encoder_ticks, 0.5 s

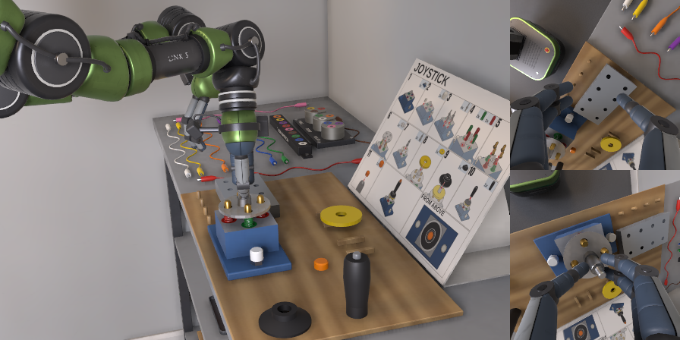R joints -34 43 44 -16 -103 -46, 602 128 139, 6 30 -95, 19 93 30, 16, tips 0 -17 145, 12 17 146, -12 16 147. L joints 15 16 88 -10 -69 -164, 594 371 142, -6 -3 -100, 86 50 -7, 63, tips 0 41 145, 12 -39 147, -12 -40 147. Torso joints 776. Base. Camera 395 -940 601, 19 91 -37, 97 -23 -6
1663,2539,2547,1867,881,1526,16,0,-17,145,12,17,146,-12,16,147,2214,2226,3049,1938,1266,183,63,0,41,145,12,-39,147,-12,-40,147,776,0,0,2048

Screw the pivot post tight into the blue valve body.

1662,2546,2534,1789,1100,956,16,0,-16,145,12,17,146,-12,16,147,2214,2225,3050,1938,1266,183,64,0,41,145,12,-39,146,-12,-39,146,776,0,0,2048
